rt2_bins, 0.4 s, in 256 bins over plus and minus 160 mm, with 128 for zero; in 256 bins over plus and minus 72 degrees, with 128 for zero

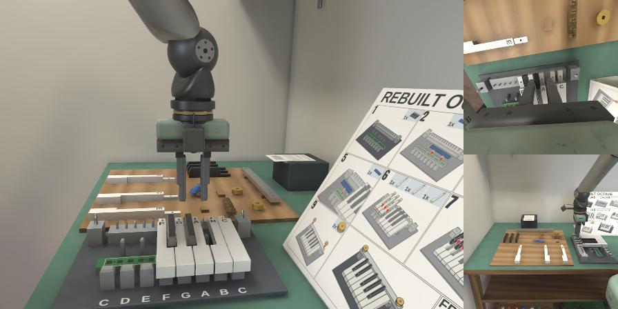R 181 -404 84, 0 -2 -100, -8 -100 2, 24. Base. Camera -345 -347 262, 95 -22 -21, -21 -98 4

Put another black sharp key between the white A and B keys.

0 206 106 129 128 128 84 200 128 128 128
